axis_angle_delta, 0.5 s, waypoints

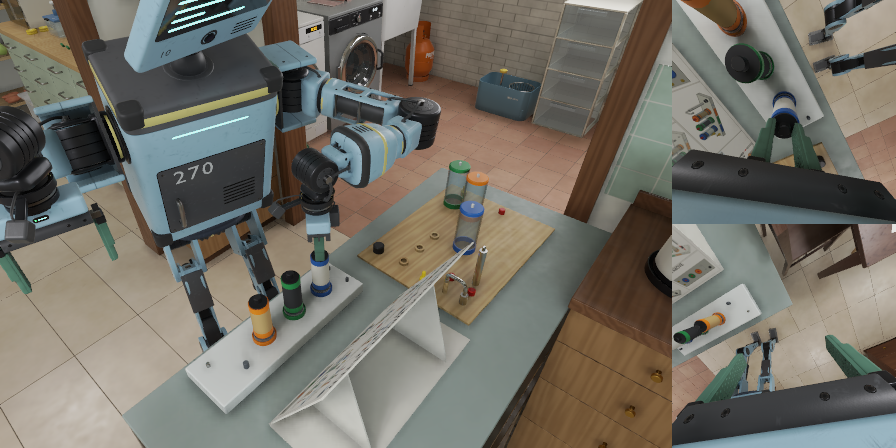R 391 -331 1184, 0 0 -100, 0 -100 0, 110. L 381 109 977, 0 0 -100, -87 50 0, 24. Base. Camera 1023 -263 1650, -65 42 -63, 56 83 -2

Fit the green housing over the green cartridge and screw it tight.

right position: 0.0 0.0 0.0; rotation: -0.12 0.71 -0.70 0.2
left position: 0.0 0.2 2.2; rotation: 0.00 -0.01 1.00 2.0; gripper: 2.7
base: 0.0 0.0 0.0
